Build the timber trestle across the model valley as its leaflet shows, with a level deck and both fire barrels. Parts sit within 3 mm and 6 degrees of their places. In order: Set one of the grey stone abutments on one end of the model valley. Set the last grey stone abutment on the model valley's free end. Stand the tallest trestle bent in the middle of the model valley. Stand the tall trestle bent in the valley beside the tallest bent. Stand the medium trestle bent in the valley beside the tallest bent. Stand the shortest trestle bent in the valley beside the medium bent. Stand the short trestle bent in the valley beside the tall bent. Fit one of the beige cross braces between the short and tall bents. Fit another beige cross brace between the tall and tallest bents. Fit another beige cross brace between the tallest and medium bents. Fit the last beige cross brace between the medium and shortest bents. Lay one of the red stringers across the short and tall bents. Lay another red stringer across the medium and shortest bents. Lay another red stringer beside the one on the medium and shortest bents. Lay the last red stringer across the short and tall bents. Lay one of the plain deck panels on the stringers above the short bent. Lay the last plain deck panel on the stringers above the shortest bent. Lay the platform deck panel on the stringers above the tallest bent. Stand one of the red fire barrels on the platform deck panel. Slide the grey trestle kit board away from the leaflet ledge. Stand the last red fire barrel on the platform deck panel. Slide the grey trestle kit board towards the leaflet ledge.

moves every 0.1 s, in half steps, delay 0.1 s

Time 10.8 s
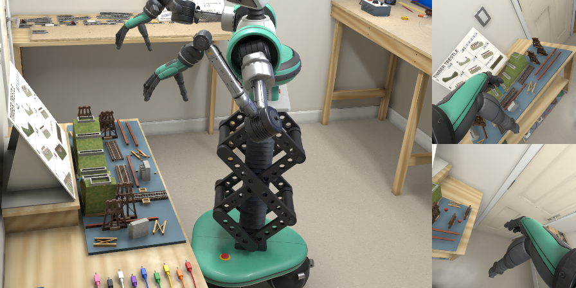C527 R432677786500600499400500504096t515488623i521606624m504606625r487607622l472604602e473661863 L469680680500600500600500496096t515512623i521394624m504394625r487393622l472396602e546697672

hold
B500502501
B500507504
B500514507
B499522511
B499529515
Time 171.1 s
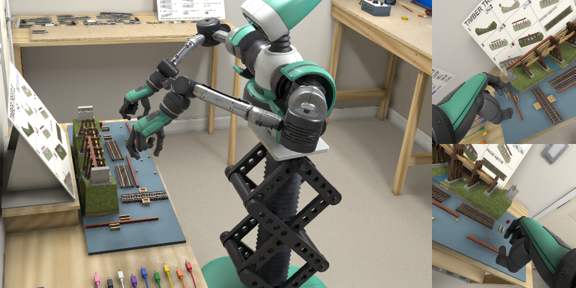C527 R437730731491599492404489475010t518529606i518564608m507544574r490540566l479539559e503668817 L461695611499600501596500530038t515480624i524427625m506427625r490460566l479461559e559655576

R486540504
R494524498
R500510500500500500500
R502504501
hold
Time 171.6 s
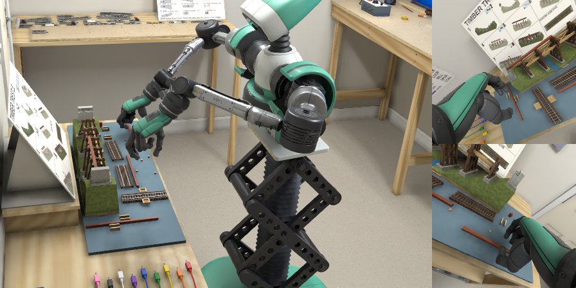C527 R435737732491599492404490476010t518529606i518564608m507544574r490540566l479539559e501669816 L460695611500600501596500530038t515480624i524427625m506427625r490460566l479461559e559655576

hold
hold
hold
R500504500
R500512500
R502518501
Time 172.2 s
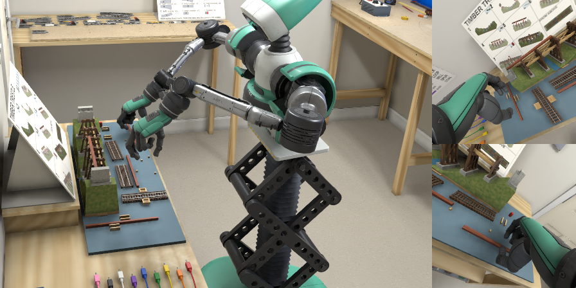C527 R435739732491599492404490476010t518529606i518564608m507544574r490540566l479539559e501670816 L460695611500600501596500530038t515480624i524427625m506427625r490460566l479461559e559655576

R502518501
R502516501e495498496
R500514500
R500508500
R500506500
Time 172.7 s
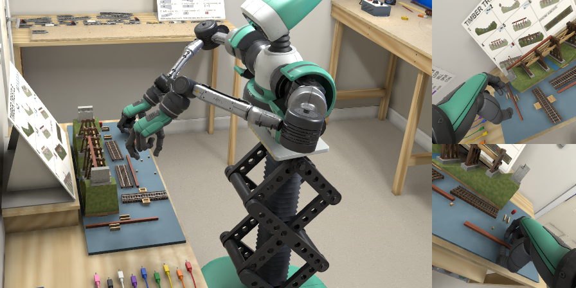C527 R435742732491599492404490476010t518529606i518564608m507544574r490540566l479539559e500670815 L460695611500600501596500530038t515480624i524427625m506427625r490460566l479461559e559654576

hold
hold
Rt500503500i500497500
Rt500505500i500495500
hold
Ri501495500
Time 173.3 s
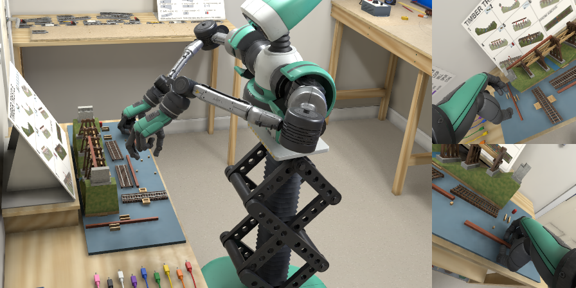C527 R435743732491599492404490476004t518533606i518561608m507544574r490540566l479539559e500670815 L460695611500600501596500530038t515480624i524427625m506427625r490460566l479461559e559654576

Ri501495500
Rt500501500i501495500
Rt500502500i500495500
Rt500503500i500495500
Rt500503498i500496498
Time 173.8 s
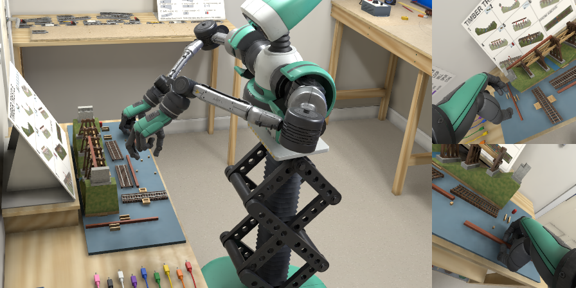C527 R435743732491599492404490476000t517535607i519555609m507544574r490540566l479539559e500670815 L460695611500600501596500530038t515480624i524427625m506427625r490460566l479461559e559654576

Rt502511493i503489492m500500498r500501498l500500498
Rt503519487i505482485m500500497r500500497
Rt503522485i505480484m500500497l500500497
Rt503523485i505479484m500500497r500500497
Rm500500497r500500497l501500498
